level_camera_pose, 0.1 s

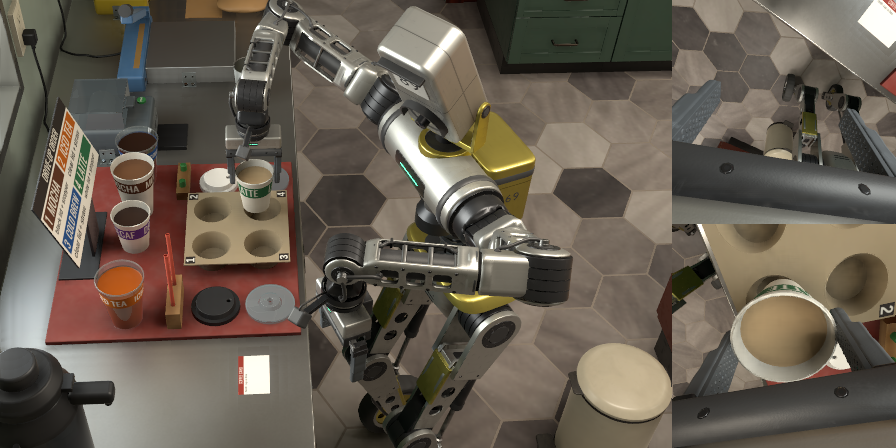R -137 1304 1471, -1 100 0, -100 -1 -7, 82. L 39 1210 950, 0 100 0, -40 0 92, 110. Base. Camera 1461, 2 70 71, 100 -3 0
R466826618499600500400499493082 L510802487500600500460500592110 B500500500

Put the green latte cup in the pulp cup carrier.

R468828620499600500400499493077
